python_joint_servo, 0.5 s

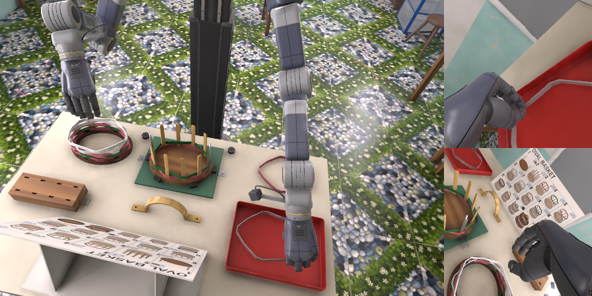R joints 72 29 -63 117 45 -91 -16, 430 -232 218, 0 0 -100, 87 49 0, 17, tips 15 31 124, 21 63 126, 4 63 125, -13 63 121, -28 66 109. L joints 27 44 -35 42 9 -41 6, 677 360 47, 5 19 -98, -99 -10 -7, 0, tips 15 -39 124, 20 -52 125, 4 -51 125, -13 -47 121, -28 -49 110. Torso joints 660. Base. Camera 977 170 813, -63 -5 -77, -16 98 7
right.servo_j([1.249, 0.514, -1.100, 2.040, 0.781, -1.584, -0.282])
right.gripper.move(0.017)
right.move_thumb(0.015, 0.031, 0.124)
right.move_index(0.021, 0.063, 0.126)
right.move_middle(0.004, 0.063, 0.125)
right.move_ring(-0.013, 0.063, 0.121)
right.move_little(-0.028, 0.066, 0.109)
left.servo_j([0.472, 0.769, -0.605, 0.735, 0.159, -0.710, 0.101])
left.gripper.move(0.000)
left.move_thumb(0.015, -0.039, 0.124)
left.move_index(0.020, -0.052, 0.125)
left.move_middle(0.004, -0.051, 0.125)
left.move_ring(-0.013, -0.047, 0.121)
left.move_little(-0.028, -0.049, 0.110)
torso.move(0.660)
base.move(0.000, 0.000, 0.000)

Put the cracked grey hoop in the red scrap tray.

right.move_index(0.020, 0.063, 0.126)
left.servo_j([0.457, 0.765, -0.592, 0.646, 0.157, -0.638, 0.121])
left.move_thumb(0.015, -0.042, 0.123)
left.move_index(0.021, -0.050, 0.125)
left.move_middle(0.004, -0.050, 0.124)
